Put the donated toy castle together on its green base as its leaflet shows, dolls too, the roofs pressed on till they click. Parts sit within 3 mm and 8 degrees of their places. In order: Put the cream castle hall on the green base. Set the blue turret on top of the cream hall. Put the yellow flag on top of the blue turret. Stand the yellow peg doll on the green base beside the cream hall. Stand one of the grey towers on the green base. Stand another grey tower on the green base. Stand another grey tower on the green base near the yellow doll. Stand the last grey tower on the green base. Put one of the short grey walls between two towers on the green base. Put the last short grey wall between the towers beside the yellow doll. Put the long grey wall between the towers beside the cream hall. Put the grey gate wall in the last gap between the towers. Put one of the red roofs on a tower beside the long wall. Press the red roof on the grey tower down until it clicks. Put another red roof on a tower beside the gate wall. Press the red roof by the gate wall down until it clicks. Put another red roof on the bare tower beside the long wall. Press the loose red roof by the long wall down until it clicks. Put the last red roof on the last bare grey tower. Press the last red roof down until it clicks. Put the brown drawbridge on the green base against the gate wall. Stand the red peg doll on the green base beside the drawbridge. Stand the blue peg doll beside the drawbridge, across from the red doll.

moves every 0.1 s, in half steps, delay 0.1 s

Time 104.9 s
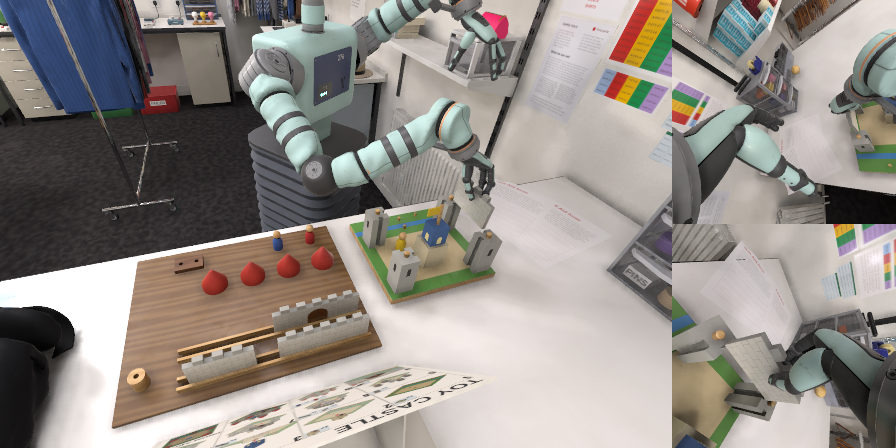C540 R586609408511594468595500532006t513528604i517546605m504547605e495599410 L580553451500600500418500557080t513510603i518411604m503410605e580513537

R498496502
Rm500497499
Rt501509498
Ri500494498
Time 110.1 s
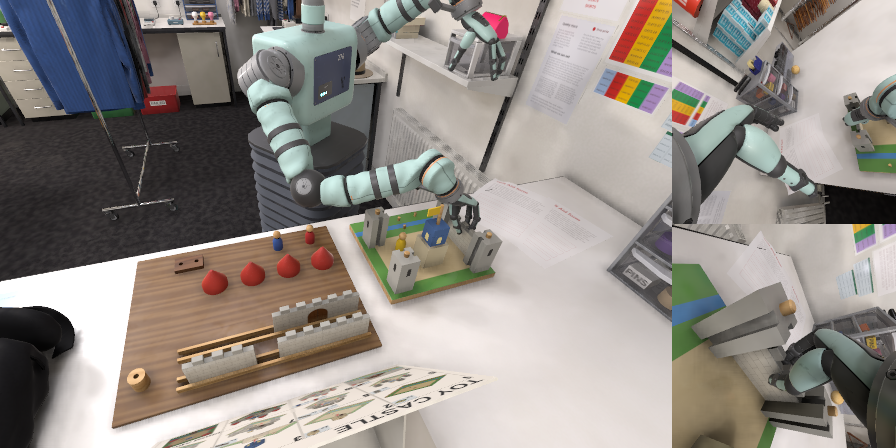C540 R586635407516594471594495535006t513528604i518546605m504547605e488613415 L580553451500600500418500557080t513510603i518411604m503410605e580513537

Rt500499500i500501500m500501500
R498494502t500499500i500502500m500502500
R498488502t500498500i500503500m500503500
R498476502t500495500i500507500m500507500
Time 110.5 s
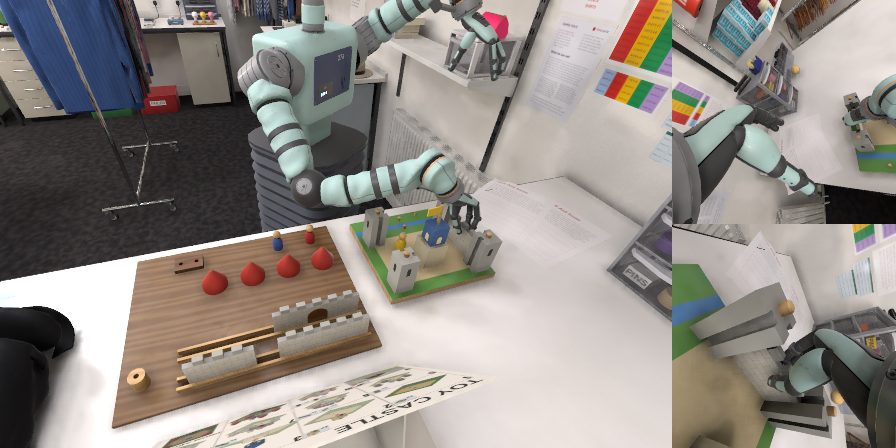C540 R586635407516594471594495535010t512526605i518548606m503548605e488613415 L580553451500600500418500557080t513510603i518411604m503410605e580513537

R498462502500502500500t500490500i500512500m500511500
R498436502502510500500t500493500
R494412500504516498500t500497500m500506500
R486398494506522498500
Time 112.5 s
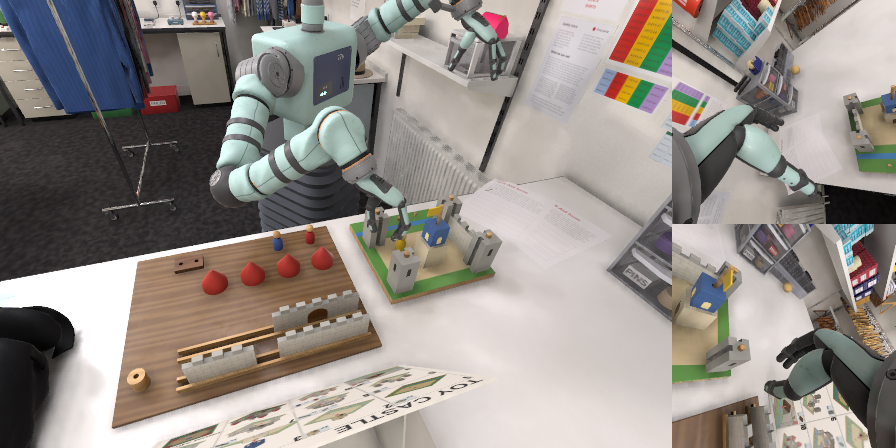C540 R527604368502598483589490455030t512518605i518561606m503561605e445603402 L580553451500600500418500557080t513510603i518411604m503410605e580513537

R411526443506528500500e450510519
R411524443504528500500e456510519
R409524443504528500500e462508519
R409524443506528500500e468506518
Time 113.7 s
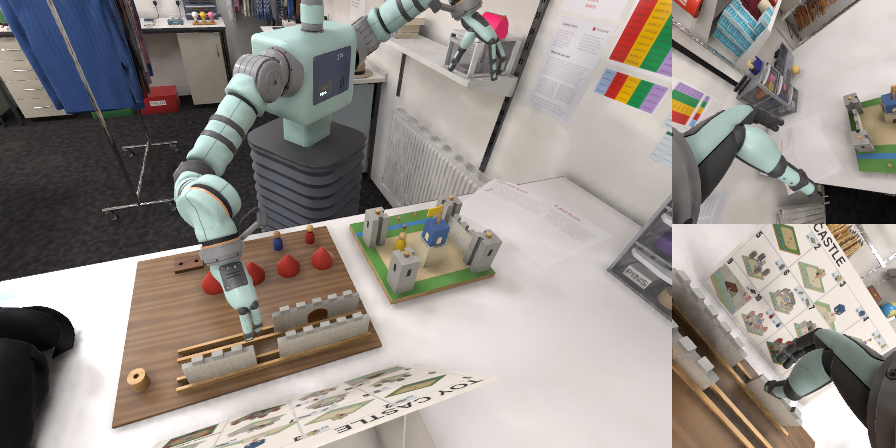C540 R466622327500600498542498409030t512518605i518561606m503561605e425605410 L580553451500600500418500557080t513510603i518411604m503410605e580513537

R452522471502514502500
R474520488
R490518498
R498510502
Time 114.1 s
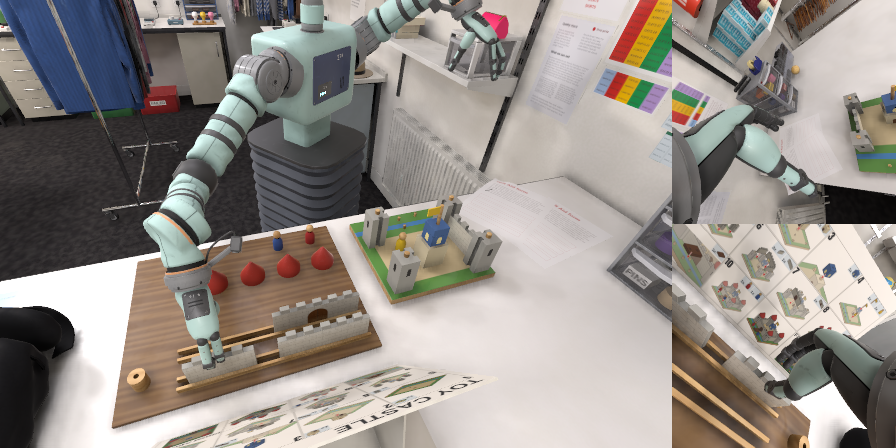C540 R455628320500600501533501405030t512518605i518561606m503561605e425604409 L580553450500600500418500557080t513510603i518411604m503410605e580513537

hold
hold
hold
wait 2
R500496504
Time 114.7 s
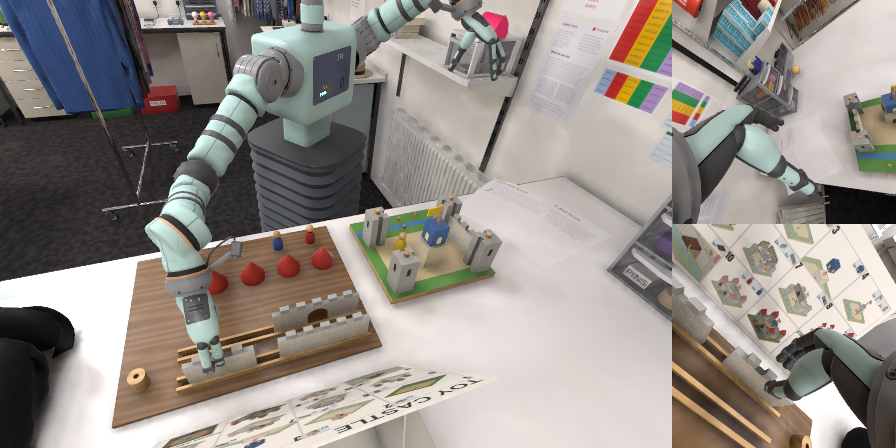C540 R455629320500600500533500405030t512518605i518561606m503561605e425605409 L580553451500600500418500557080t513510603i518411604m503410605e580513537

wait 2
R500506504t500506500i500493500m500495500
R502516504
R502526502500502498500t500506500i500493500m500494500
R500532502t500505500i500493500m500494500
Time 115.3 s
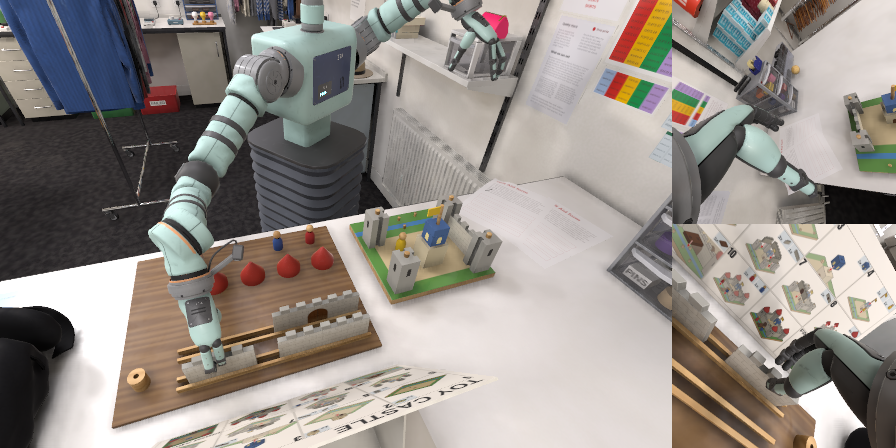C540 R456632320500600500532500405020t512523605i518555606m503557605e425605409 L580553451500600500418500557080t513510603i518411604m503410605e580513537

R500526502t500505500i500493500m500494500
R500516504t500505500i500495499m500494500
R500506504498500500500t500502500i500497499m500499500
Rt501506498i500494498m500498499
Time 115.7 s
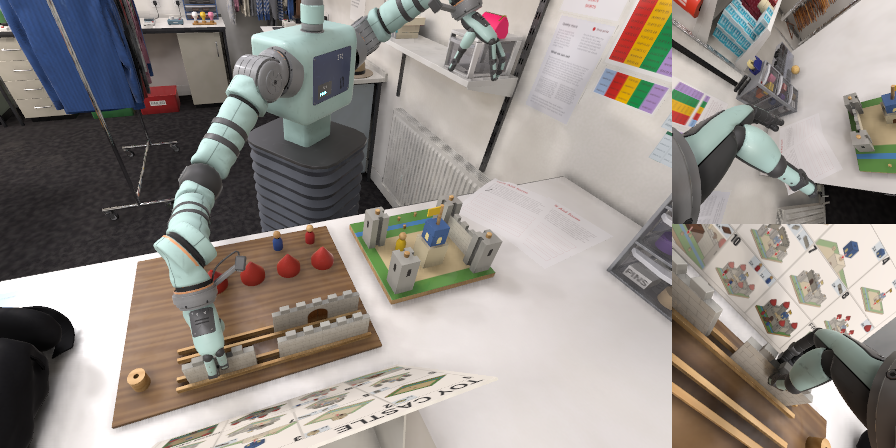C540 R456638320500600500532500405009t513528605i518548606m503549606e426608410 L580553451500600500418500557080t513510603i518411604m503410605e580513537

Rt501512496i499491497m500497498
Rt501515495i499489496m500496498
Rt501513495
Rt502514495i499489496m500496499
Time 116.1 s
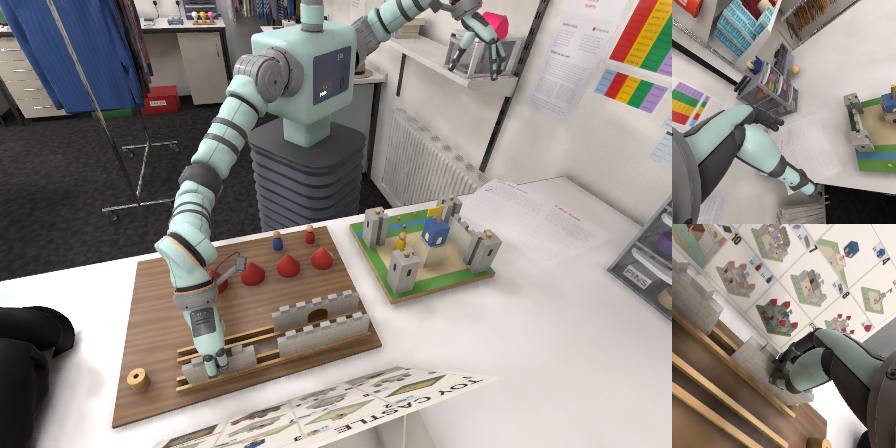C540 R456638320500600500532500405006t513529604i518547605m503548605e426608411 L580553451500600500418500557080t513510603i518411604m503410605e580513537

Rt502513495
Rt501512496
R498492504t501511496i499491496m500497498
R498480504i500491497m500498499
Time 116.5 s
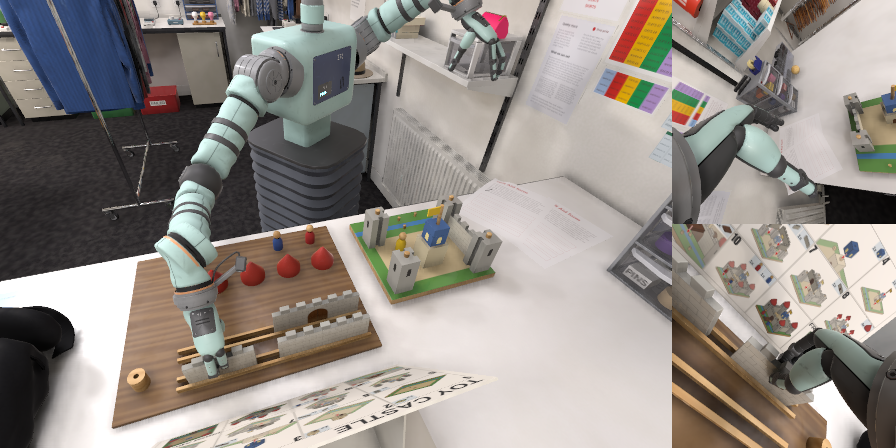C540 R456638320500600500532500405006t513529604i518547606m503548605e426608411 L580553451500600500418500557080t513510603i518411604m503410605e580513537

R500462502t501510497i500492497
R504436504500494500500
R512414508500488500500
R534412518500478500500
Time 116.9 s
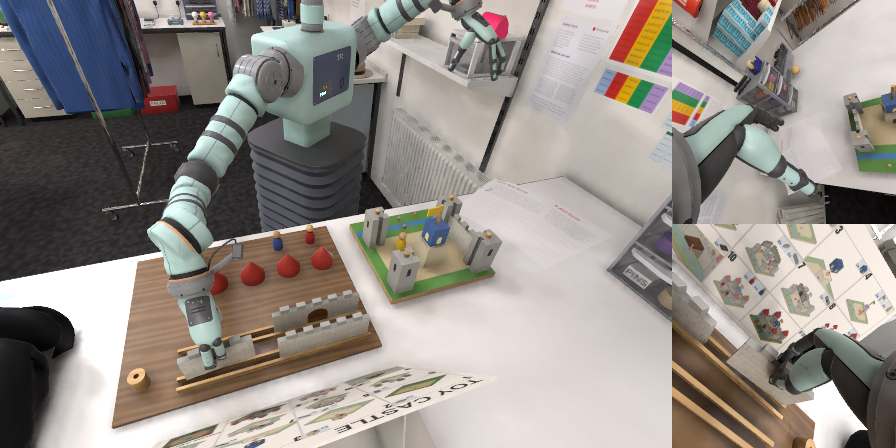C540 R456628320500600500535500406006t512529604i518546605m503548605e425605409 L580553450500600500418500557080t513510603i518411604m503410605e580513537

R558424529500466500500
R575448537500462500500e522490482
R585466541502462500500
R589476545502460498500
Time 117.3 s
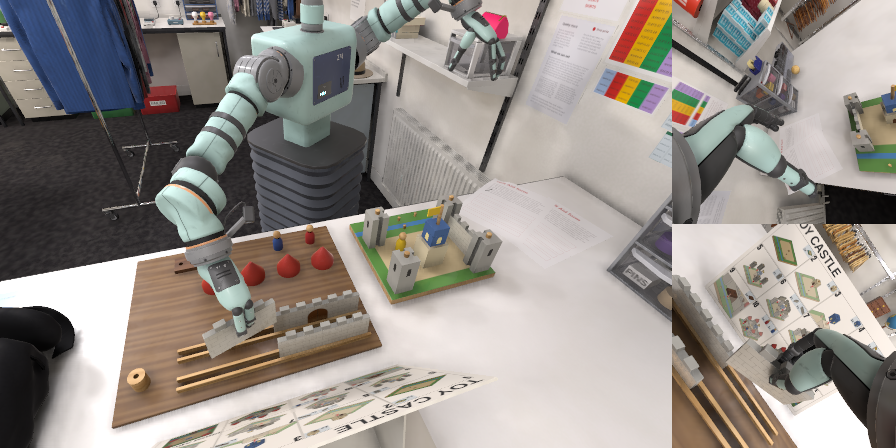C540 R469615326500600499556500417006t512529604i518546605m503548605e426600406 L580553451500600500418500557080t513510603i518411604m503410605e580513537

R589478549502460498500t502509497i499493498
R587476555500462498500
R585476559500462498500t502510497
R581476561502460498500t502509497i499493497e532500488
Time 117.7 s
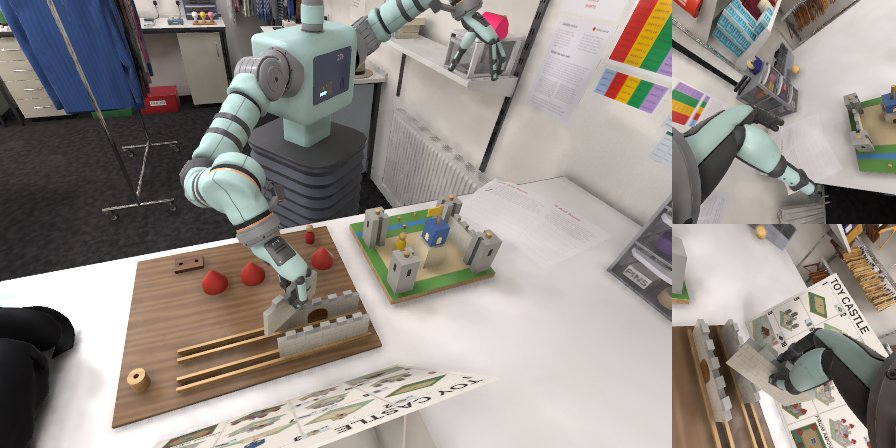C540 R489611337500600499578500437006t512529604i518546606m503548605e431600403 L580553450500600500418500557080t513510603i518411604m503410605e580513537

R579476563502460498500e536500489
R579478567502460498500t501508498i499494498m501498499e534498488
R575476571502460498500t501509498e532494488
R571476575500462500500t502510497i500492497e532496490
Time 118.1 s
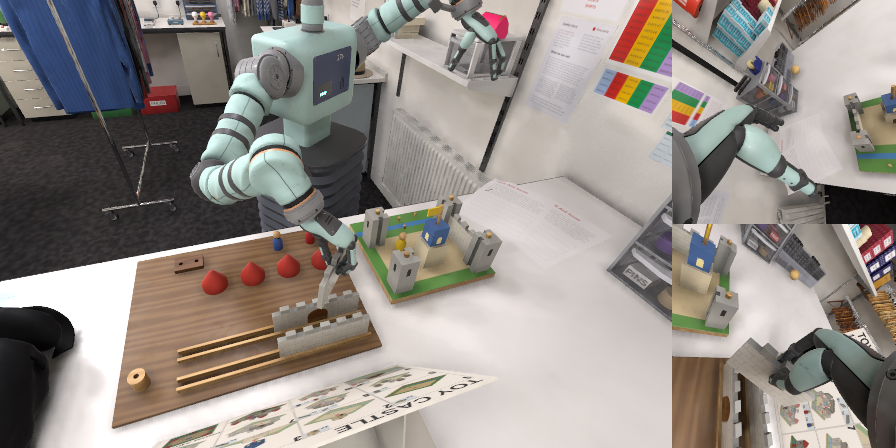C540 R506606350500600500593500462006t512529604i517547606m503548605e438599401 L580553451500600500418500557080t513510603i518411604m503410605e580513537

R569476577500462498500e534494490
R565476581502460498500t502509497i500493497e536494491
R563476583502460498500t501508498i499494498e538494491
R559478585502462498500e540494491
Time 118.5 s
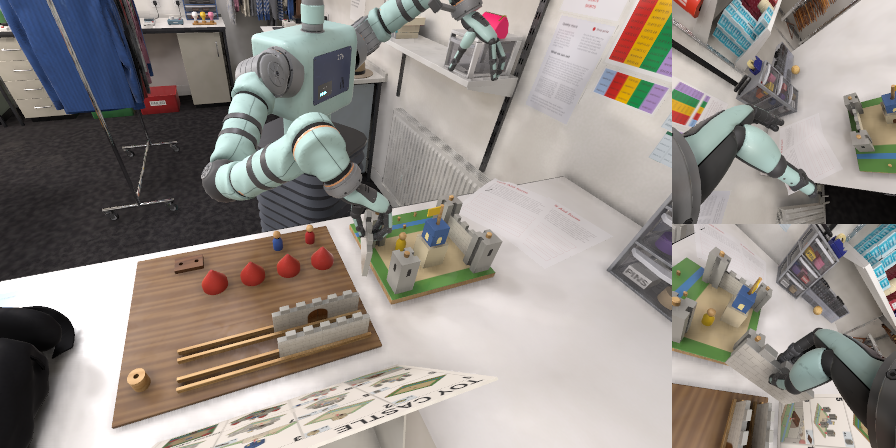C540 R519602364500600500599500487006t512529604i518546606m504548605e445598399 L580553451500600500418500557080t513510603i518411604m503410605e580513537

R557480587502462500500t502509497e542494493
R551490585502462500500e542500497
R545504579502464498500t502508498e540512505
R533528558502470498500t501507498
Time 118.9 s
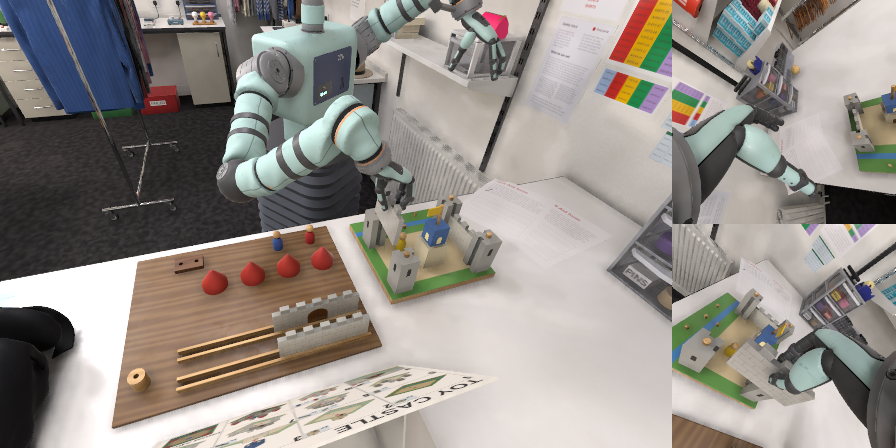C540 R532600384500600500598500519006t513529604i518547606m504548605e453597397 L580553451500600500418500557080t513510603i518411604m503410605e580513537

R520544534500478498500t501508498
R508542518500486500500
R500528508
R498510504
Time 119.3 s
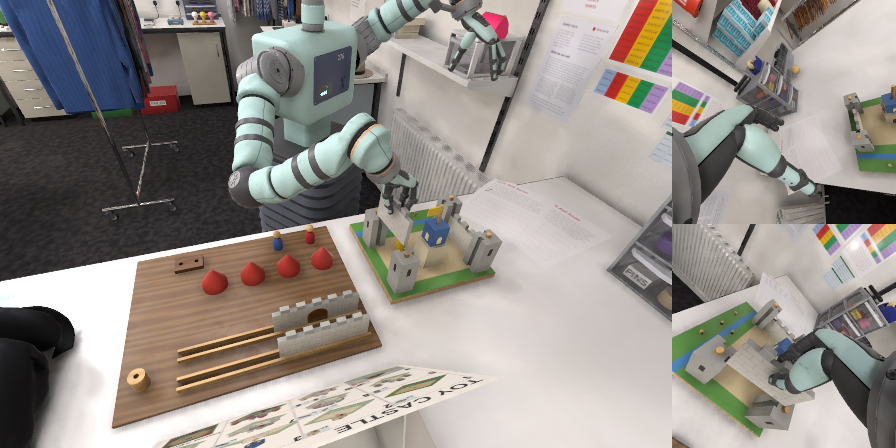C540 R536608390500600500594500533006t512529605i518547606m504548605e457603400 L580553451500600500418500557080t513510603i518411604m503410605e580513537

hold
Rt502507498i500495498m500499499
hold
R500498502500502498500
R500498502502504496500t501508498i499494498
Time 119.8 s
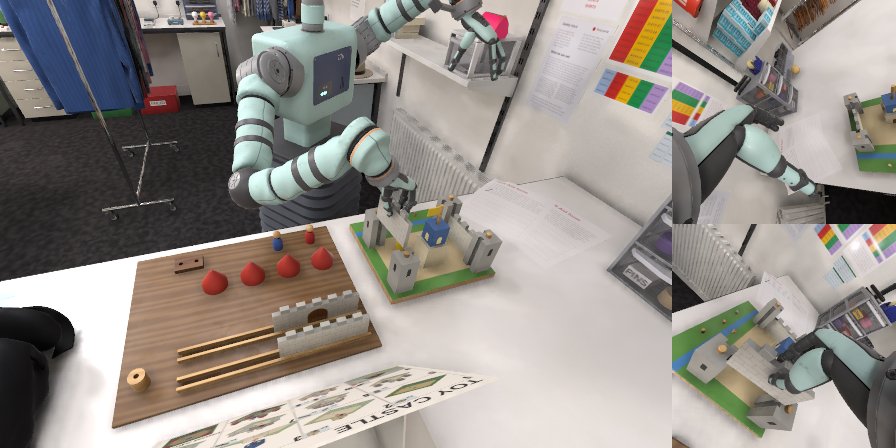C540 R536609390500600500595500533007t513529605i518547606m504549605e457604401 L580553451500600500418500557080t513510603i518411604m503410605e580513537

R500498502506508496500t501509497i499493497m500498499
R500500504506510496500
R500500504506508496500t502509497
Rt502510497i499492497m500497499
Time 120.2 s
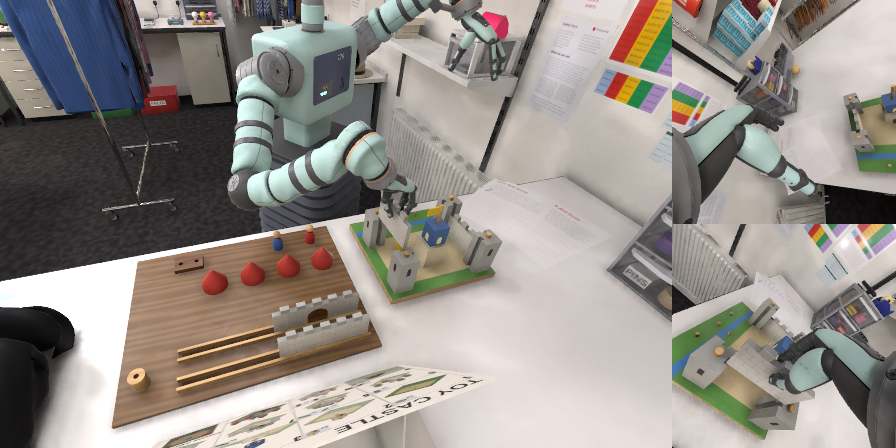C540 R536610390503600504596496527006t512529604i518547605m504549605e456605402 L580553451500600500418500557080t513510603i518411604m503410605e580513537

Rt502512496i499491497
Rm500496499
Rm500497499
hold
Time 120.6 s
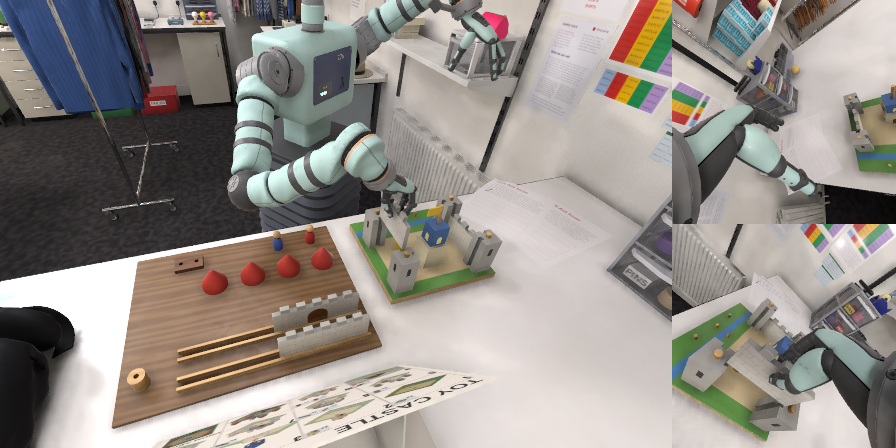C540 R536610390504600505596495526006t512529604i517547606m504548605e456606402 L580553451500600500418500557080t513510603i518411604m503410605e580513537

R498500502t502511497i500492497
R496502502t502510497m500498499
R498504504t502509497i500493497
R500504504
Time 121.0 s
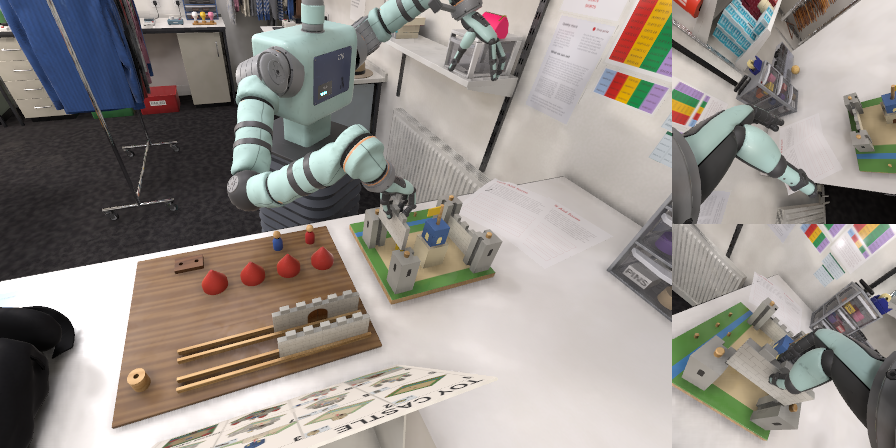C540 R536611390504600505596495526006t512529604i518546606m504548605e455606402 L580553451500600500418500557080t513510603i518411604m503410605e580513537

R500506504t502509497e506512506
R498506504
R498506504t502511497
R500506502t502512496i499492497
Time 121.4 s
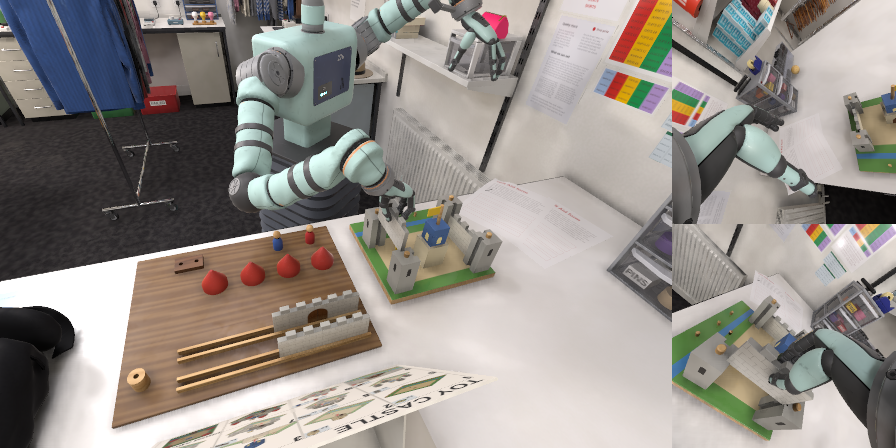C540 R536613390504600505596495526006t513529604i518546605m504548605e456608403 L580553451500600500418500557080t513510603i518411604m503410605e580513537

Rm500497498
hold
Rm500497499
hold
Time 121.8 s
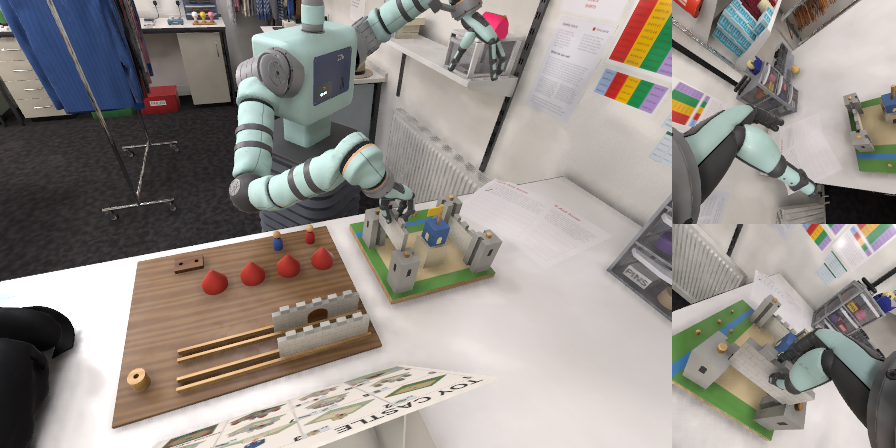C540 R536614390504600505596495526006t513529604i518547605m504548604e456609404 L580553451500600500418500557080t513510603i518411604m503410605e580513537

R498498504t502512496i499491497
R498510504
R500526504
R500544504t502511497
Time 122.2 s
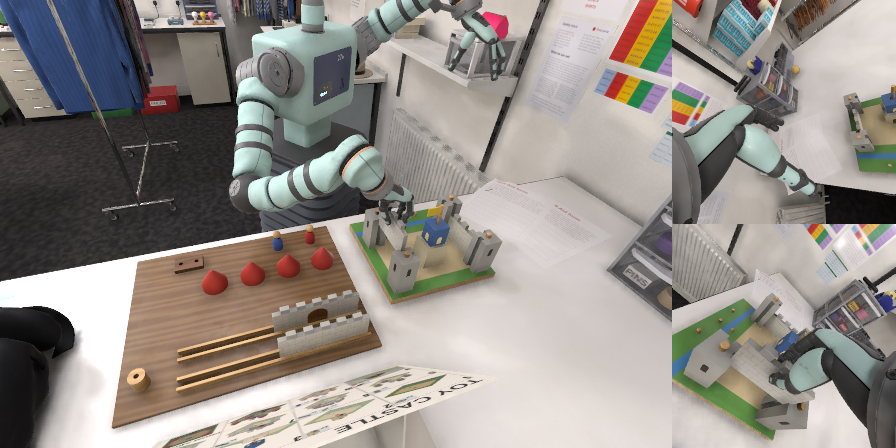C540 R536617390504600505596495526006t513529604i517547606m504548605e455610405 L580553451500600500418500557080t513510603i518411604m503410605e580513537

R500558504t502510497i500492497e504538532
R500560502
R500556502t502509497i500493497m500498499
R500540504
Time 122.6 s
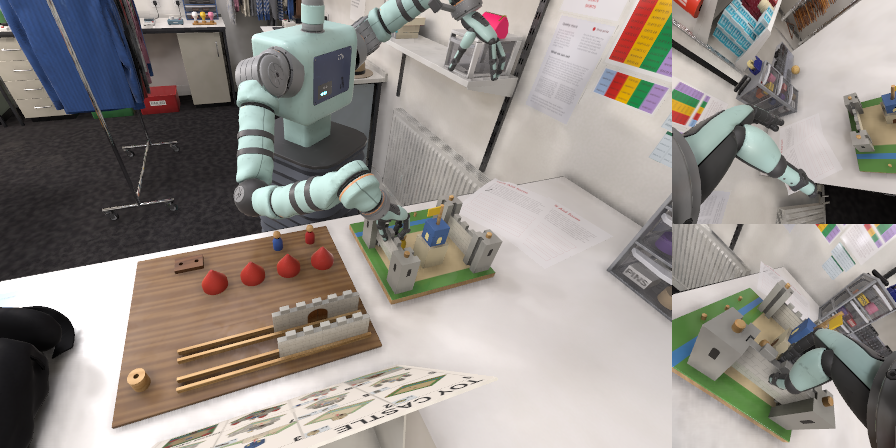C540 R536629390504600506596495526006t513529604i518547606m504548605e455617410 L580553451500600500418500557080t513510603i518411604m503410605e580513537

R498524504t502508498i500494498
R498512504t502509497
R500506504t502510497i499493498
R500502502
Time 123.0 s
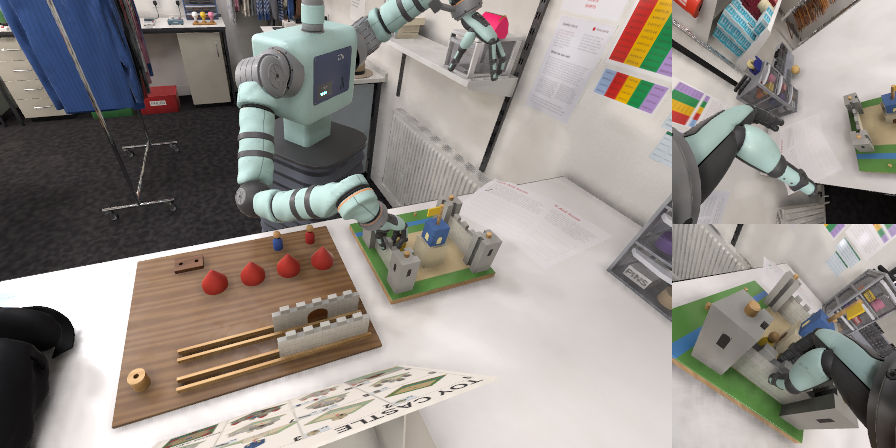C540 R536635390504600505596495526006t513529604i518547606m504548605e455620414 L580553451500600500418500557080t513510603i518411604m503410605e580513537

Rt501509497
hold
hold
R500496502t501506498i500495498
Rt500502500i500498500m500499500
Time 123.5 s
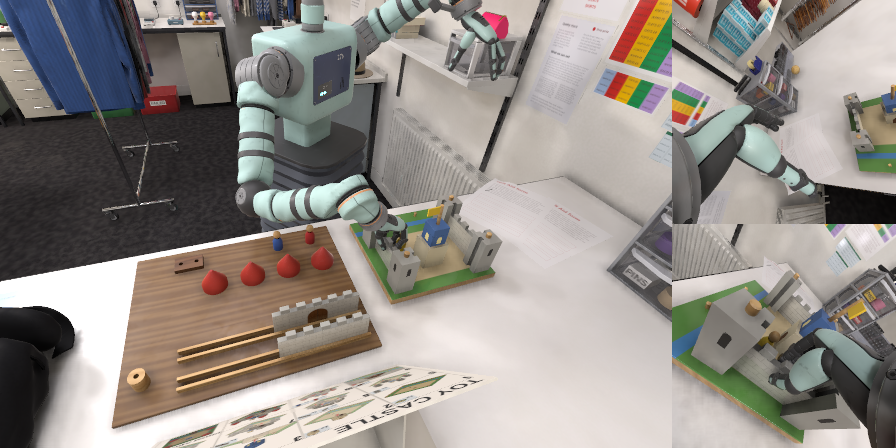C540 R536635390504600505596495526006t513529604i517547606m504548605e455620414 L580553451500600500418500557080t513510603i518411604m503410605e580513537

R498496502t500499500i500501500m500501500
R498494504t500499500i500501500m500502500
Rt500499500i500502500m500502500
R500490502t500498500i500503500m500503500
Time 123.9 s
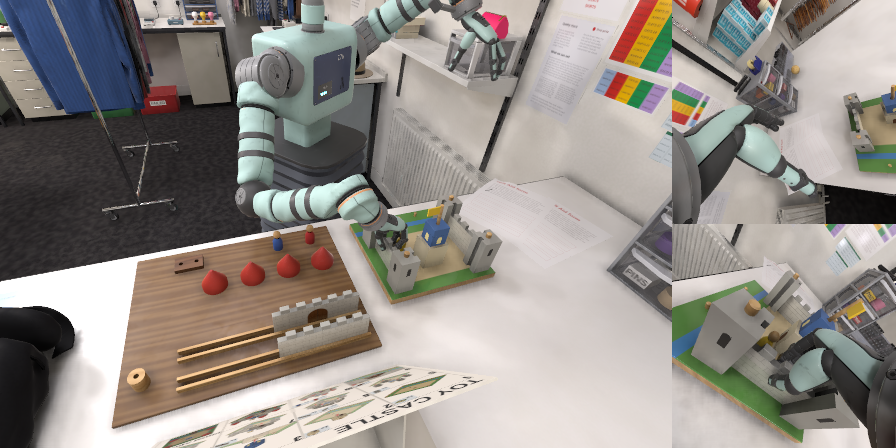C540 R536635390504600505596495526009t512527605i518548606m504549605e455620414 L580553451500600500418500557080t513510603i518411604m503410605e580513537

R500476502t500495500i500507499m500506500
R498462502500502500500t500491500i500512499m500510500e504488488
R498442502502514498500t500493500e500484484
R498426500506524498500i500506500e494474476
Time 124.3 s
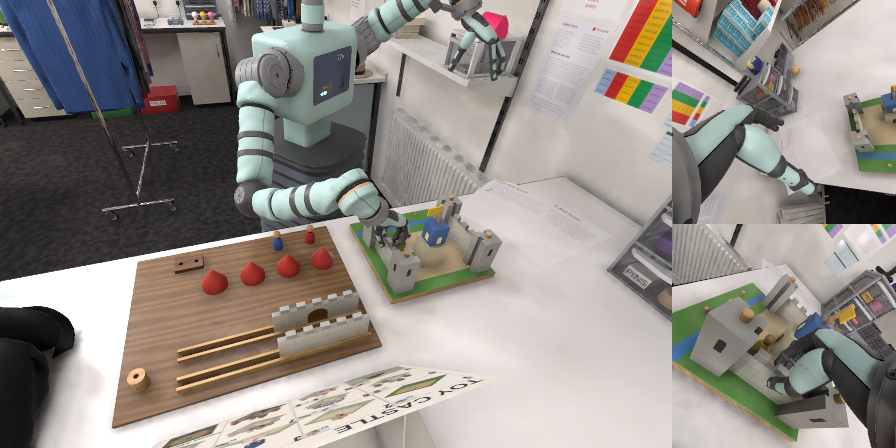C540 R536631390504600505597495525021t512522605i518555605m503556605e455619412 L580553451500600500418500557080t513510603i518411604m503410605e580513537

R494420496508532498500e490468474
R490420490510536496500e486468474
R482424480510536496500e482466476
R474436470508536496500
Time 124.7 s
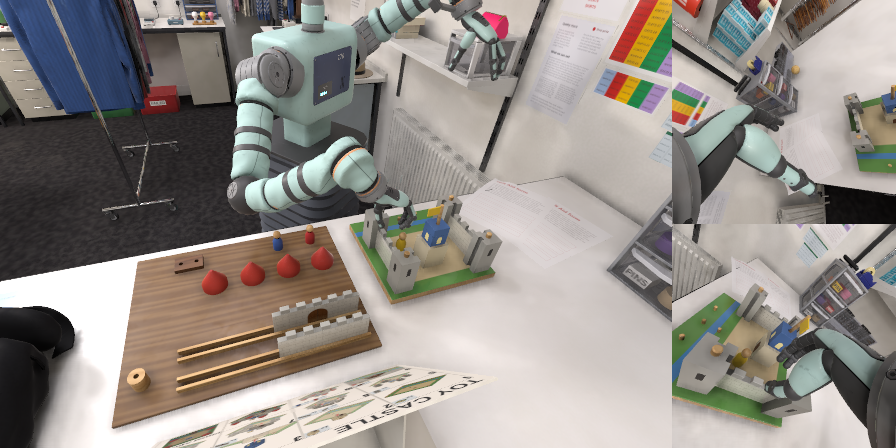C540 R535615389508599510600492502030t512518605i518561605m503561605e452612406 L580553451500600500418500557080t513510603i518411604m503410605e580513537

R465462456508536496500
R457492445510536496500
R455506441510536496500e472510510
R455514441508536496500e476516514
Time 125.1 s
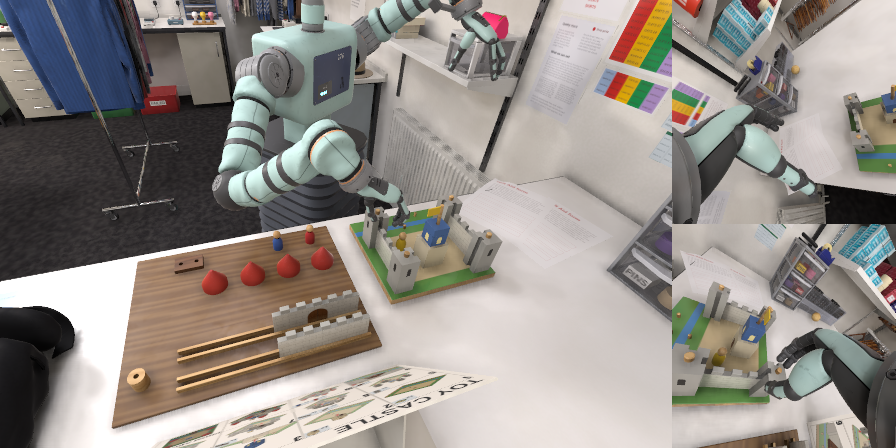C540 R528607379514598514596490474030t512518605i518561605m503561605e446608404 L580553451500600500418500557080t513510603i518411604m503410605e580513537

R455518441508536498500e476514514
R453518441508536498500e480510514
R453518441508536498500e482510512
R453518441508538498500e486508510
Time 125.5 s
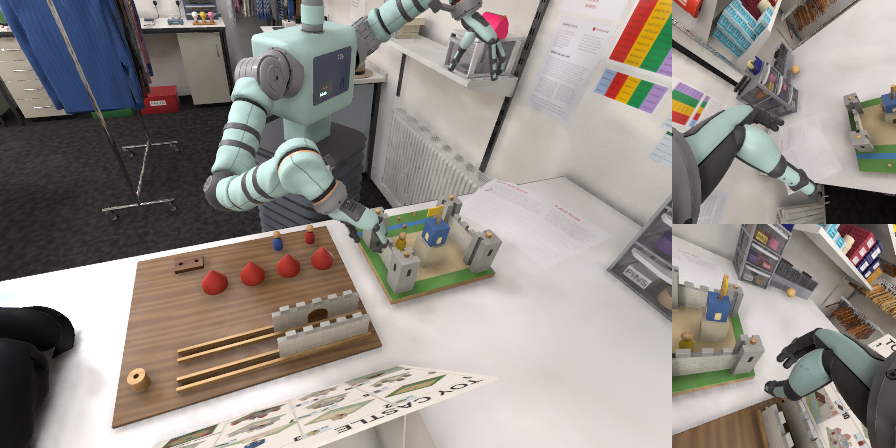C540 R518611365521596517585491448030t512518605i518561605m503561605e440610407 L580553451500600500418500557080t513510603i518411604m503410605e580513537

R453518441508538498500e490508508
R455518441506536498500
R455518441506536498500
R455518441508538496500
